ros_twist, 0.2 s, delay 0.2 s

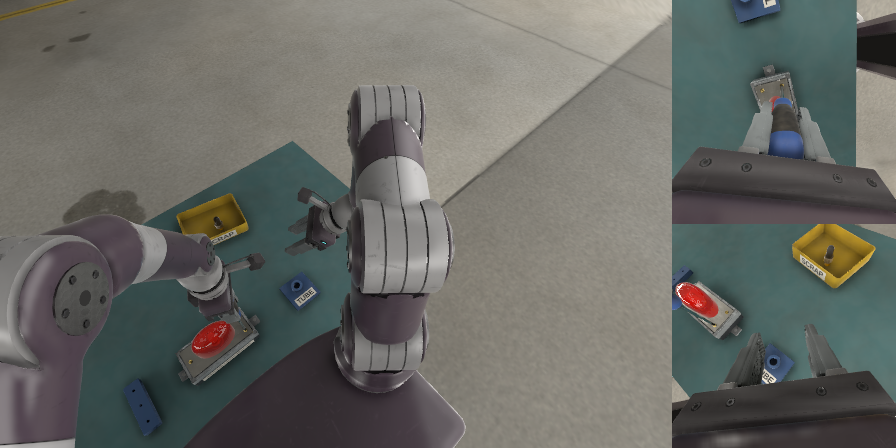R 385 -256 178, 51 52 -69, 72 -70 1, 50. L 330 -51 188, -2 -2 -100, -91 42 1, 30. Base. Camera -5 -50 854, 43 -38 -82, -66 -75 0

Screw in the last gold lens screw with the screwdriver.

right_twist: {linear: {x: 0.000, y: 0.000, z: 0.000}, angular: {x: 0.00, y: 0.00, z: 0.00}}
right_gripper: {position: 0.050}
left_twist: {linear: {x: 0.000, y: 0.006, z: 0.000}, angular: {x: -0.03, y: 0.01, z: -2.17}}
left_gripper: {position: 0.021}
cmd_vel: {linear: {x: 0.000, y: 0.000}, angular: {z: 0.00}}
